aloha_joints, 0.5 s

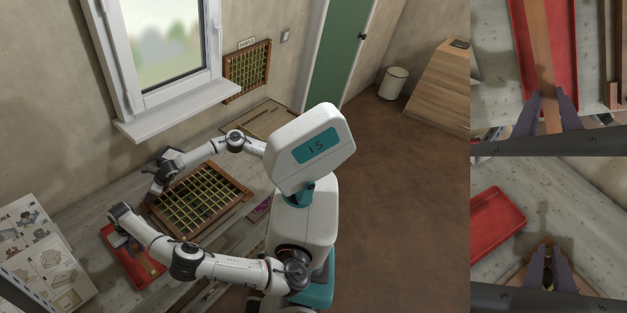R joints 98 8 -110 54 -95 54 44, 723 -59 86, 53 8 -85, 14 -99 0, 14. L joints 108 17 -124 48 -58 82 -6, 620 208 111, 0 0 -100, -50 -87 0, 29. Torso joints 315. Base. Camera 136 623 1147, 17 -70 -69, -96 -26 2
[1.888, 0.289, -2.167, 0.843, -1.011, 1.424, -0.100, 0.23, 1.704, 0.145, -1.919, 0.948, -1.650, 0.946, 0.765, 0.11, 0.315, 0.000, 0.000, 0.000]

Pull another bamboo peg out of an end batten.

[1.888, 0.288, -2.167, 0.844, -1.011, 1.424, -0.099, 0.00, 1.684, 0.141, -1.930, 0.945, -1.668, 0.928, 0.785, 0.00, 0.315, 0.000, 0.000, 0.000]
